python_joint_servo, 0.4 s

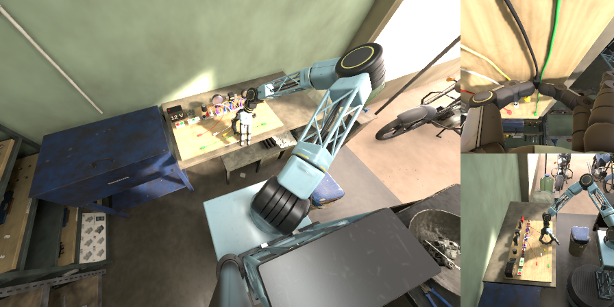R joints 60 63 55 111 145 -45 3, 612 -72 32, -9 44 -89, -99 -15 3, 5, tips 0 -16 158, 30 118 163, 0 12 160, -30 120 161. Torso joints 556. Camera 4 180 852, 48 -17 -86, -33 -94 0
arm.servo_j([1.041, 1.094, 0.961, 1.940, 2.523, -0.779, 0.051])
arm.gripper.move(0.005)
arm.move_thumb(0.000, -0.016, 0.158)
arm.move_index(0.030, 0.118, 0.163)
arm.move_middle(0.000, 0.012, 0.160)
arm.move_ring(-0.030, 0.120, 0.161)
torso.move(0.556)

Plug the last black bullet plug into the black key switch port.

arm.servo_j([1.034, 1.088, 0.984, 1.878, 2.509, -0.878, -0.022])
arm.gripper.move(0.000)
arm.move_thumb(0.000, -0.009, 0.153)
arm.move_index(0.030, 0.105, 0.171)
arm.move_middle(0.000, 0.000, 0.154)
arm.move_ring(-0.030, 0.107, 0.170)
